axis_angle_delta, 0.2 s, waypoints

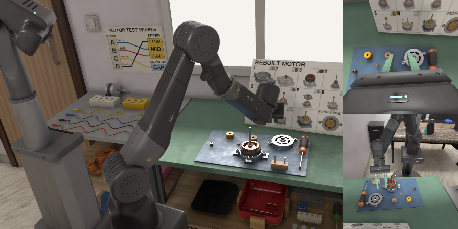R 644 -264 132, 64 13 -76, 18 -98 -2, 38. Base. Camera -550 -576 813, 75 48 -45, 48 -87 -13

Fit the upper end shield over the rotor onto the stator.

position: 1.2 -2.2 -1.1; rotation: 0.09 -0.46 0.88 10.7; gripper: 3.8
base: 0.0 0.0 0.0
